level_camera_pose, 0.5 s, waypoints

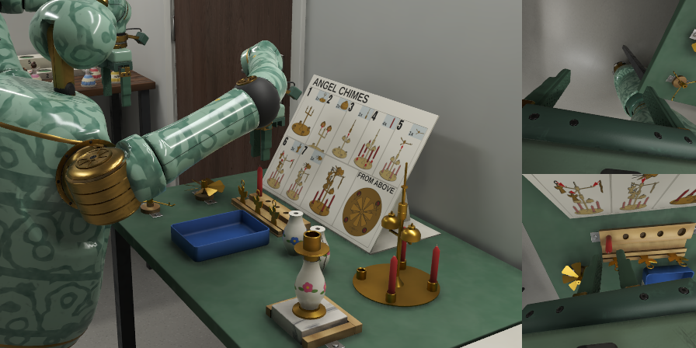R 5 517 1534, 0 100 -1, 63 0 -78, 24. L -349 434 1714, 0 100 0, 54 0 -84, 110. Base. Camera 636, 0 35 94, 100 -1 0
R501629634500600499563500422024 L413608679500600500554500416110 B500500500

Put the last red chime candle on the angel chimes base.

R501640633500600500563500422024
